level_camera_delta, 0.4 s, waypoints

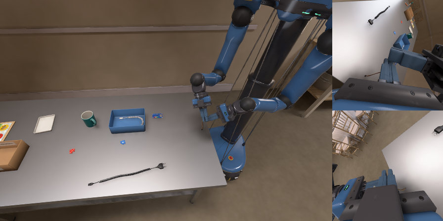R 232 686 568, 23 73 -64, -90 42 15, 5. L 250 708 586, -82 57 2, -44 -65 63, 0. Base. Camera 941, 1 74 68, 100 -2 0

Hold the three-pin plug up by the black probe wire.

R500500500500500500495 L500500500500500500499 B500500500
